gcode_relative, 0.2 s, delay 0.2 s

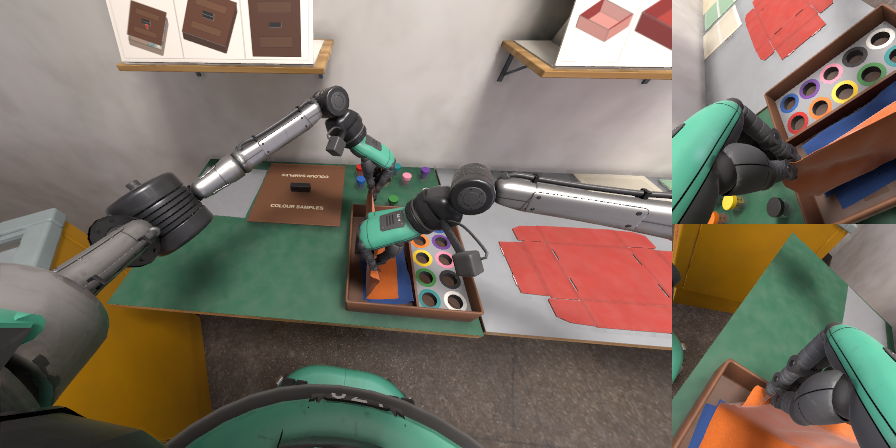R 347 -28 161, 1 1 -100, -5 100 1, 0, tips 13 42 124, 23 47 125, 4 51 127, -13 47 121, -27 49 109. L 541 -18 179, 0 0 -100, -7 100 0, 0, tips 14 -45 125, 23 -51 126, 4 -49 127, -13 -47 122, -28 -49 109. Base. Head 8 46. Camera 120 11 560, 62 10 -78, 14 -99 -1

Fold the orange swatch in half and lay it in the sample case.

T1 G91 G1 X0.1 Y5.3 Z-6.1
T2 G91 G1 X0.8 Y7.7 Z-7.2 A-0.1 B-1.2 C0.0 S0.2
